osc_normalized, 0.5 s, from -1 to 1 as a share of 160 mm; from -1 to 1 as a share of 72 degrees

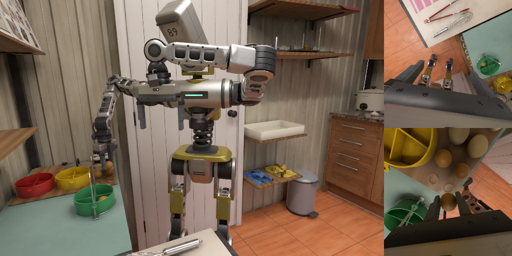R 143 -435 93, 0 0 -100, -99 13 0, 36. L 402 -31 364, 0 0 -100, 0 -100 0, 110. Base. Camera 983 212 503, -94 -24 -23, -24 97 -3

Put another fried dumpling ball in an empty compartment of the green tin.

[0.333, 0.028, 0.611, 0.000, 0.000, 0.000, 0.36, 0.000, 0.000, 0.000, 0.000, 0.000, 0.000, -1.00, 0.000, 0.000, 0.000]
